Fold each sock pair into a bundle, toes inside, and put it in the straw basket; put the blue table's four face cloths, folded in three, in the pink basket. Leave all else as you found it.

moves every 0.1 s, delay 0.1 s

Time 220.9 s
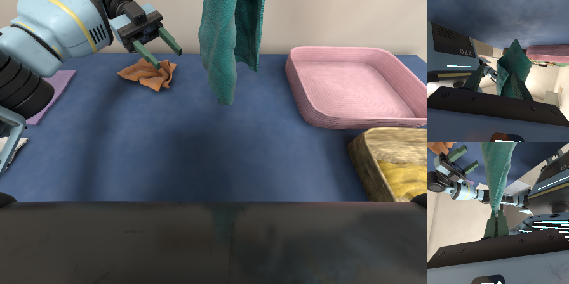C561 R510491325429560464559522422003e583505294 L478551338570534437568495573059e418537299 E500561

R500500500 L512500501494498498500
R500500500500499500500 L504500500498499499500
hold
hold
hold
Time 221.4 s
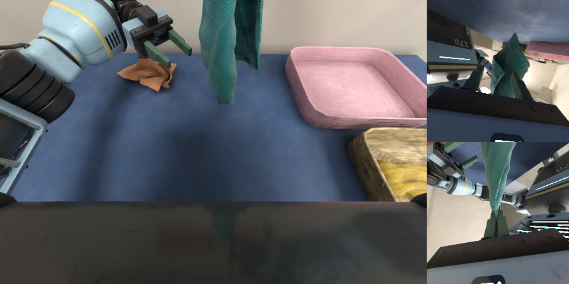C561 R510491325430560461561522424003e581504294 L484550339572526436567500575059e422541300 E500561

hold
hold
hold
hold
hold
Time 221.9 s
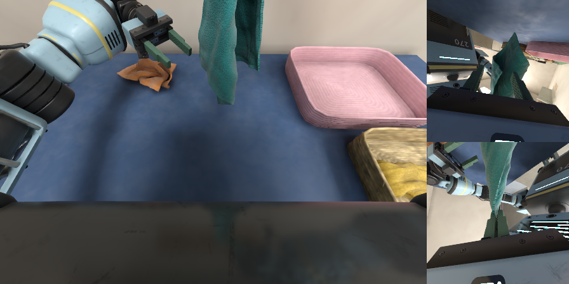C561 R510491325430560461561522424003e581504294 L483550339572526436567500575059e422541300 E500561

hold
hold
hold
hold
hold
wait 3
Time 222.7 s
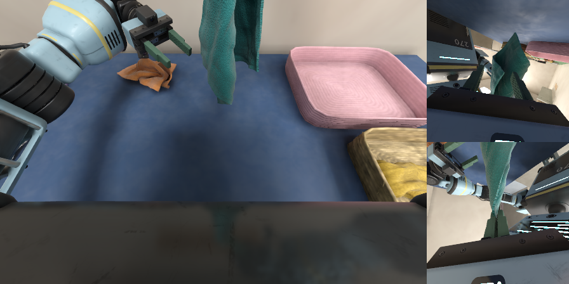C561 R510491325430560461561522424003e581504294 L483550339572526436567500575059e422541300 E500561

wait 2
L501499500
L505495498
L510490496500500500497
L511489495
L512490495500500500497e501503500
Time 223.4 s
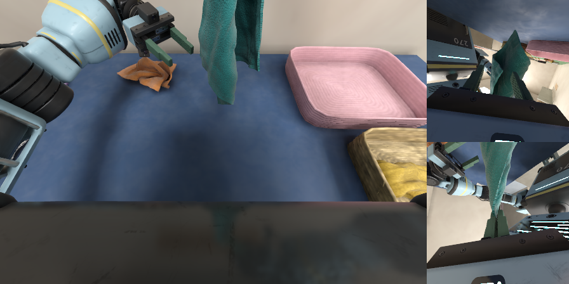C561 R510491325430560461561522424003e581504294 L486548338572526436567500574056e422540300 E500561

L511492494
L512495493
L511497493
L511499493
L511500492
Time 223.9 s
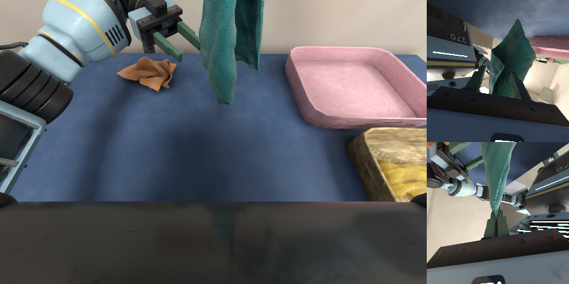C561 R510491325430560461561522424003e581504294 L492544335572526436567500574053e422542300 E500561

L511502491500500500497
L511503490
L511504490
L511505490
L510506490
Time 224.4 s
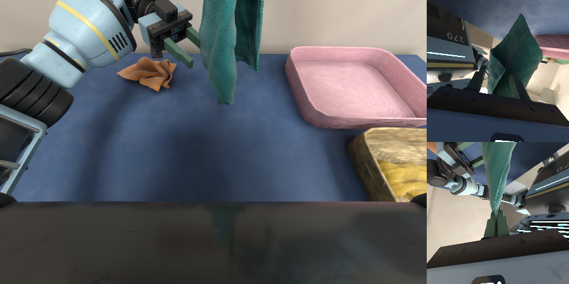C561 R510491325430560461561522424003e581504294 L498545330572526435567500574050e420544299 E500561

L506504494
L502502498
hold
hold
L501499501500500500474
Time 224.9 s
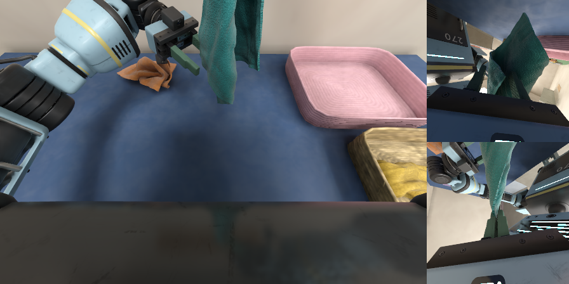C561 R510491325430560461561522424003e581504294 L501547327572526436567500574050e419546299 E500561

L502499503500500500460
L502499502500500500460
L501500501500500500467
L500500500
hold
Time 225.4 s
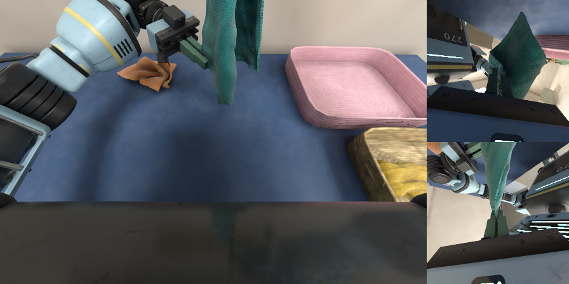C561 R510491325430560461561522424003e581504294 L501547328572526436567500574003e420546299 E500561

hold
hold
hold
hold
hold
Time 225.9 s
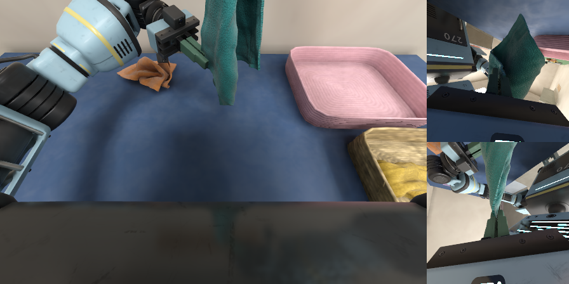C561 R510491325430560461561522424003e581504294 L501547328572526436567500574003e420546299 E500561

hold
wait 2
L499500500
R504500501500502500500 L495498501502497503500
R509501502500505501500 L491497502504494506500
R511501502500506501500 L489495502504493507500
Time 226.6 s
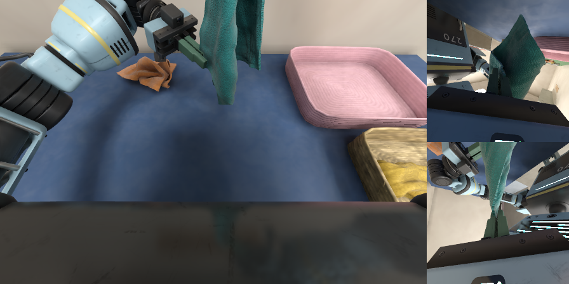C561 R511491325429560463559522423003e581504294 L500546328573529438565500576003e419545299 E500561

R511501502499506501500 L490496502504493507500
R510502503499506501500 L489494503504492507500
R511503503500506502500 L489494503504492507500
R510503503500506502500 L489493502504492506500
R510503503499506501500 L490493503505492507500
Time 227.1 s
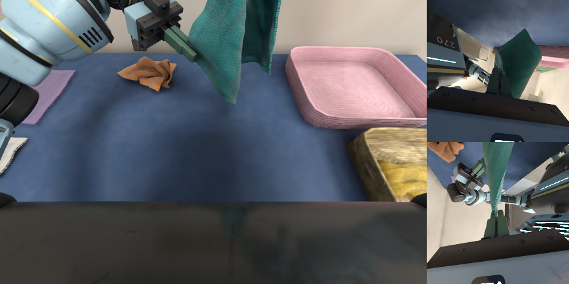C561 R517492327424558471549523416003e591507293 L494544329576543451553502585003e409540296 E500561

R510504503499506501500 L490492503505493507500
R510504504500506501500 L490492502504493507500
R510505504500506501500 L490492502504492507500
R510506503500507501500 L489490502504492507500
R510507503499507502500 L489489502504493507500
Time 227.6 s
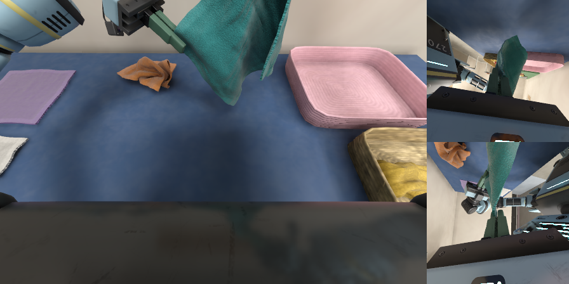C561 R522495329420556479539523411003e599511291 L488539330575557466541501591003e401533292 E500561

R511507503499506502500 L489488502504493506500
R510509504500506501500 L490488502504493506500
R510510504500506501500 L490487503504492507500
R509510503500506501500 L491487502504493507500
R509510503499506501500 L491487502504493507500
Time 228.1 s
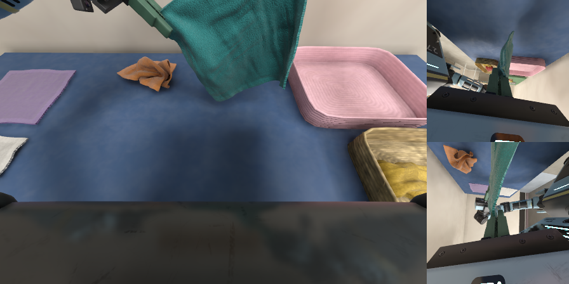C561 R527499330417554488528523407003e608516287 L483533332571568481528498596003e396526289 E500561

R508510503499506501500 L492487502504493507500
R506510503500507501500 L493487502505492507500
R505509503500507501500 L494487503505492507500
R506509503499506502500 L495487503504493507500
R506509504499506502500 L496487502504493507500
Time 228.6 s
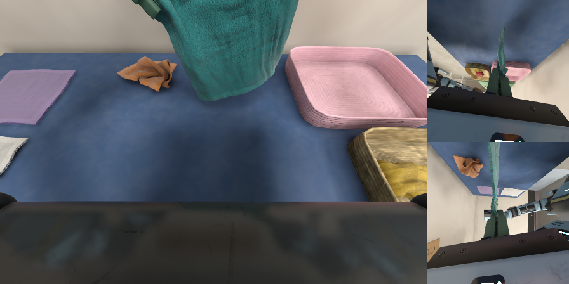C561 R531505332415552497517523404003e615520284 L479525333563578495516493598003e394518286 E500561

R505509504500506501500 L496488502505492507500
R504509503500507501500 L495488502505492507500
R504508503500507501500 L495487502504493506500
R504509503499506501500 L496487502504493506500
R504509503499506501500e509503492 L496487503505492507500
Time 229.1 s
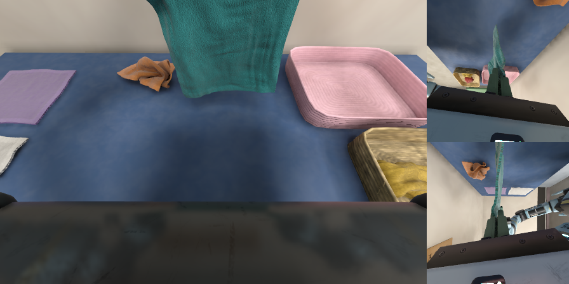C561 R533509334414550507505523403003e621524280 L477519334553585510504486599003e395510284 E500561

R504509504500507501500e510503491 L496487503505492507500
R503508503500506501500e509502493 L496488502504493507500
R503506502 L496493501
R503502502500502500500 L497497501501498502500
hold
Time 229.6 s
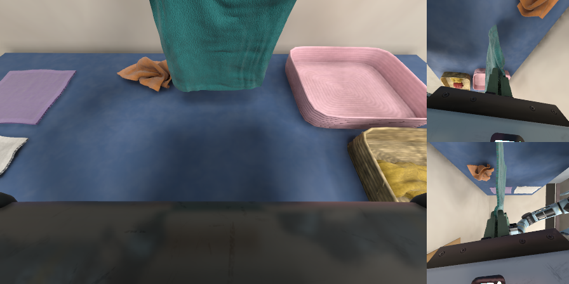C561 R533514335413548514497522402003e624526277 L476514335542588520496480598003e398502283 E500561

hold
hold
hold
hold
hold
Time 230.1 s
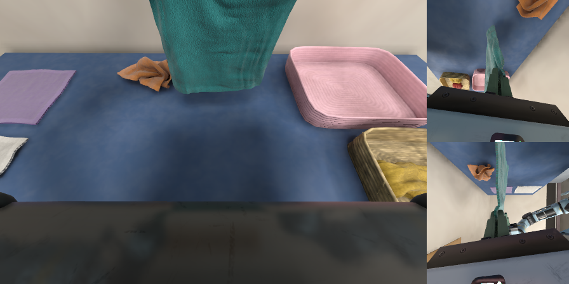C561 R533514335413548514496522403003e625526277 L476514335542589521495480598003e398502283 E500561

hold
hold
hold
hold
hold
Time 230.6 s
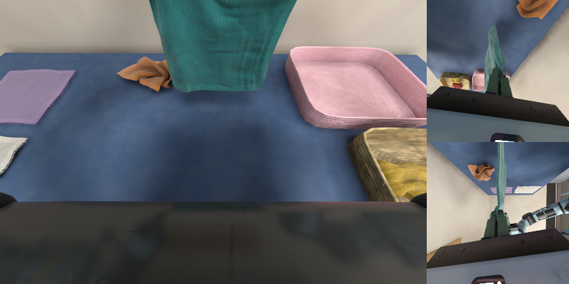C561 R533514335413548514496522403003e625526277 L476514335542589521495480598003e398502283 E500561

hold
hold
hold
hold
hold
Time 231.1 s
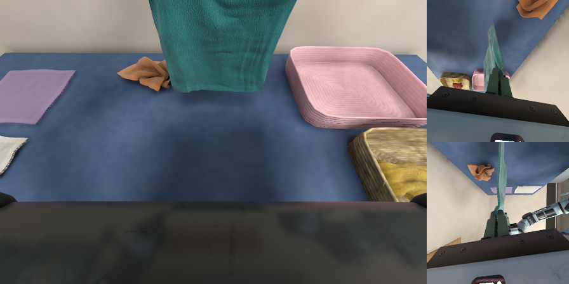C561 R533514335413548514496522403003e625526277 L476514335542589521495480598003e398502283 E500561

hold
hold
hold
hold
hold
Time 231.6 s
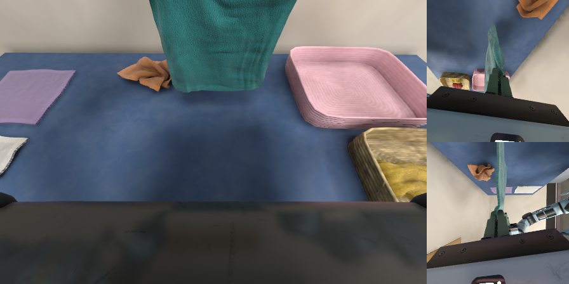C561 R533514335413548514496522403003e625526277 L476514335542589521495480598003e398502283 E500561

hold
hold
hold
hold
hold
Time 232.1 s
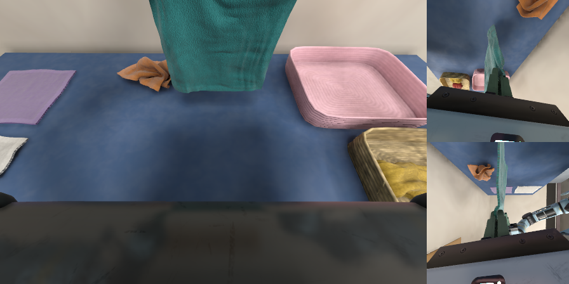C561 R533514335413548514496522403003e625526277 L476514335542589521495480598003e398502283 E500561

hold
hold
hold
hold
hold
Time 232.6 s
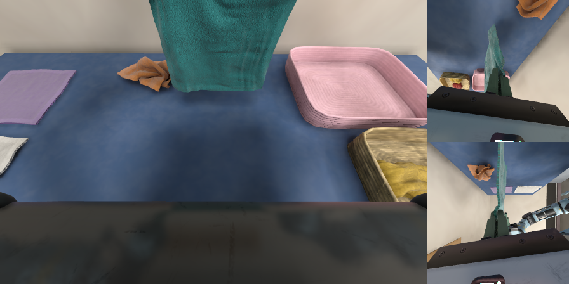C561 R533514335413548514496522403003e625526277 L476514335542589521495480598003e398502283 E500561

hold
hold
hold
hold
R499501510499501498500 L496500510
R496502520498502498500 L494501520499500501500
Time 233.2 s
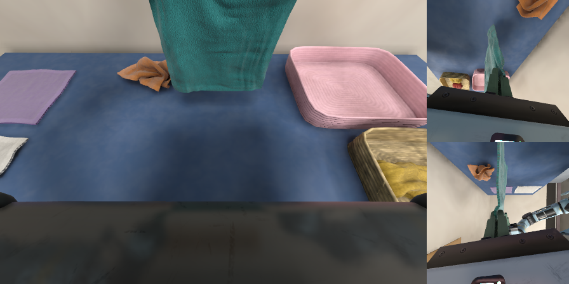C561 R533514335413548514496522403003e625526277 L476514335542589521495480598003e398502283 E500561

R494503524497502498500 L494503524498500502500e512498506
R495504524497502499500 L495504523e512497506
R496504522497502499500 L496504521499500502500
R496506521497503498500 L496506521
R496506521 L496507521499500502500
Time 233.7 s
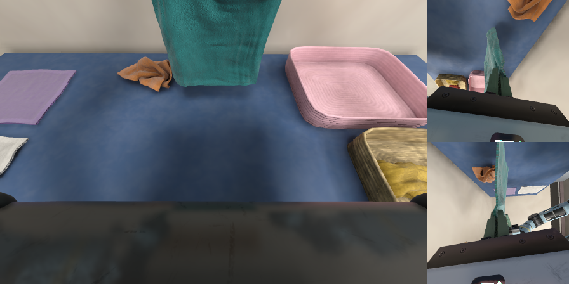C561 R530515346414550514494517402003e617524283 L474515346539590518496482598003e405502286 E500561

R497507521499502499500 L496508521
R499509521500502499500 L498508521501499501500
R499511522501502499500 L499510522502499501500
R500513522502502499500 L499513523503499502500
R501515522502502498500 L500515522503499502500
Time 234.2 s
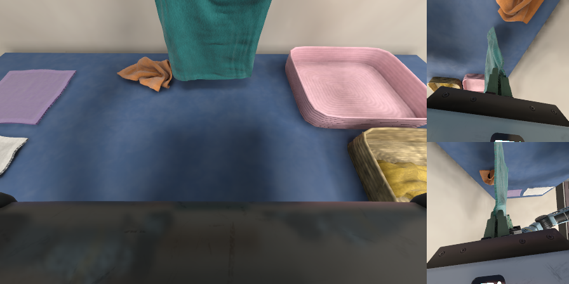C561 R529520357416552516491516402003e610524288 L473519357537591518496482598003e412503290 E500561

R501516519502502498500 L500516519503499501500
R501517515502502498500 L500517514503499501500
R501517508502502498500 L500516508503499501500
R501516501502502498500 L500516501503499501500e490505499
R501517493502501498500 L500517494502499501500e485504496
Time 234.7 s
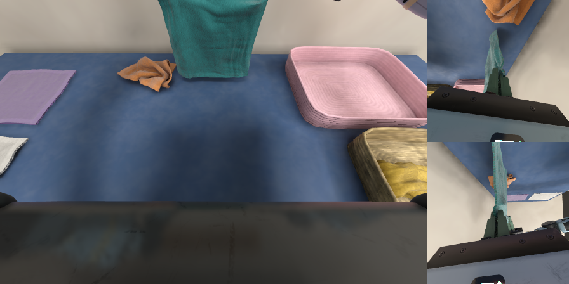C561 R529529366418554520489520403003e606527291 L473528366534591523496477597003e415507293 E500561

R500518488501501497500 L500518488502499502500
R500518486501502496500 L499518485
R500517484501501497500 L499518484501500501500
R501517484501501497500 L500517484501500501500
R501517484500501497500 L500517484500500502500
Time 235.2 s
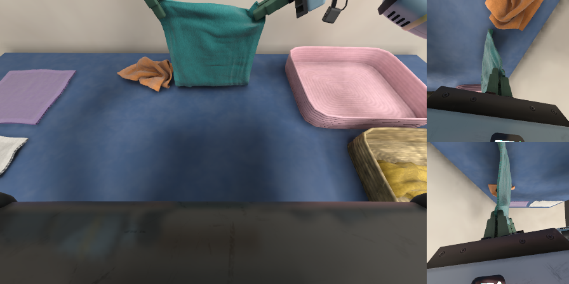C561 R529538360422557523488523403003e613531287 L473538360531591527495474596003e406511291 E500561

R501516484499500497500 L500516484
R500516484 L500515484499499502500
R500515484499500498500 L500515483
R501515483499500497500 L500515483499500501500
R501515483499500497500 L500515483499500501500
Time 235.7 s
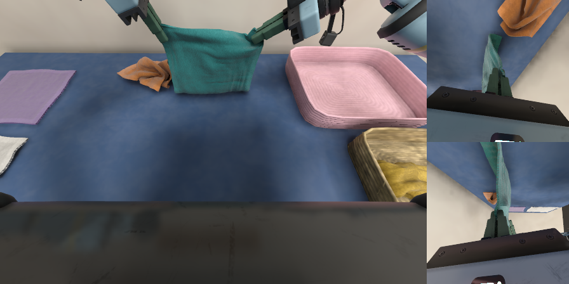C561 R529547351424561523489523403003e619533282 L473547351528592526496474596003e399514288 E500561

R500515482499500497500 L500514483499500502500e492500495
R501515482499500497500 L500514482499500502500
R501514483499500498500 L500514482499500501500
R500515483498499498500 L499516483498500501500
R500515483497499497500 L499516483497500502500
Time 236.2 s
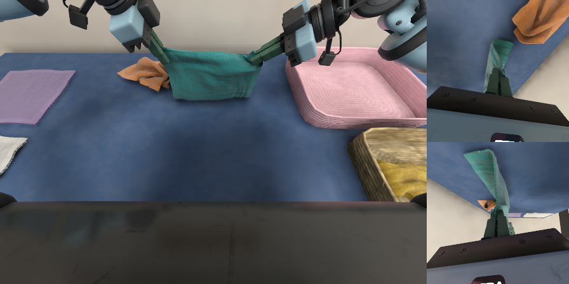C561 R529555342427565522490522403003e624535278 L473555342526593524496476597003e395516286 E500561

R501515483497499497500 L500515483496500502500
R501515482497499498500 L500515483497500502500
R500516482497499498500 L500515482497500502500
R500515483496499498500 L500515482497500502500
R501515482496499497500e505499495 L500514482496500502500
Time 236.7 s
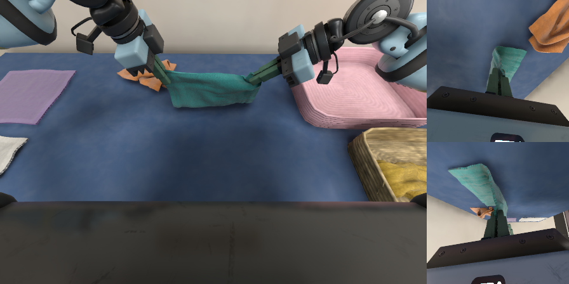C561 R529563332430569517493517402003e627537275 L473563333523595519497481598003e392519285 E500561

R501515482497499497500 L500514482496500501500e497501498
R500514482497499498500 L499514482496500501500
R500513482497499498500 L499514482497500502500
R501514481496499497500 L500515482496500502500
R501514481496499497500 L500514481496501502500
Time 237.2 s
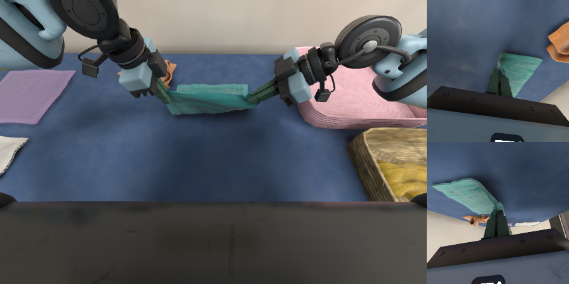C561 R529571323432573512495512401003e629538273 L473571323520597513498487599003e391520284 E500561

R500514481496499497500 L500513481496501502500
R500512483497499497500 L500512482497500502500
R501507489 L500508489
R501503496 L500503496499500500500
hold
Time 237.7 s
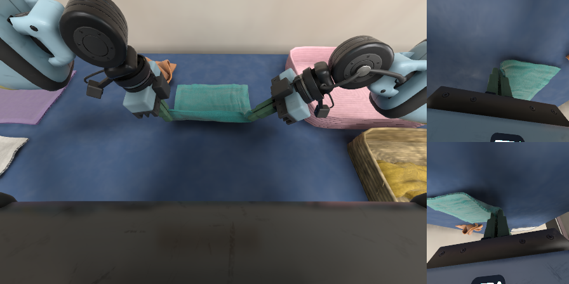C561 R529577314436576507497507400003e631539271 L473578314517598508499492600003e390523284 E500561

hold
hold
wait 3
R500506500497497498500 L499506500496502500500
R501512500495495496500 L499512500493504500500
R501510503493495496500 L500509503492503500500
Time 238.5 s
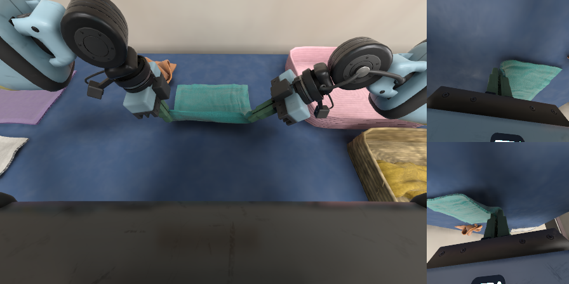C561 R529578314436577505499506400003e630539272 L473578314518598506500494600003e390524285 E500561

R501502506493496498500 L500501506492502500500
R501497510493497499500 L500497510491501500500
R500496513492498499500 L499496513491501500500
R500496515492498499500 L499496515492501500500
R500497515492497499500 L499497515492501500500
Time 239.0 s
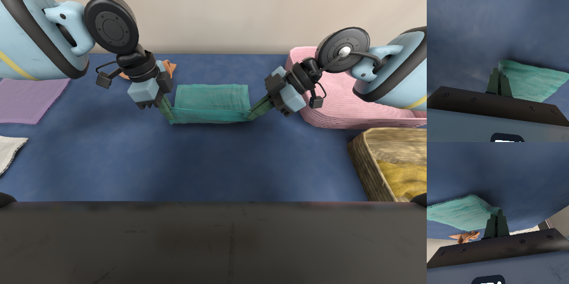C561 R529580318439579490506492400003e625540277 L473580318518598490504510599003e394526288 E500561

R501499514493497499500 L500500514492501501500
R501502513493498499500 L500502513493501501500e514499508
R501504513493498499500 L499503513493501500500
R500505512494497499500 L499504513493500500500
R500506512494497499500 L499506512493500500500
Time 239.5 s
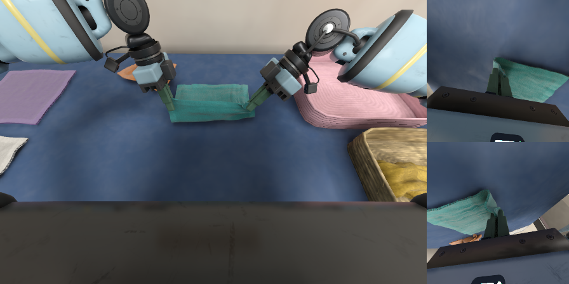C561 R529580325441577477510479403003e617541284 L473580325517595476506524597003e401527292 E500561

R501507512493498499500 L500506512493501500500
R501507511493498499500 L500507511493501500500
R500507510494498499500 L499508510493501501500
R500508509494498499500 L499508509494500501500
R500510509494498499500 L500509509494500500500
